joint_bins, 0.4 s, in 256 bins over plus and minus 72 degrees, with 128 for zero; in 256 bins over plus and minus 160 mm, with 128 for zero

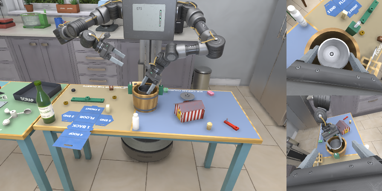R joints 63 45 -54 110 -65 21 -122, 471 -117 324, -12 83 -55, 99 13 -2, 110. L joints 68 25 -97 116 -48 -37 -79, 442 17 130, 27 -47 -84, -87 -49 0, 94. Torso joints 852. Base. Camera 1457 124 702, -85 -10 -52, -12 99 1

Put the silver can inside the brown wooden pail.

128 128 128 128 128 128 128 255 128 128 128 127 128 129 128 247 128 128 128 128
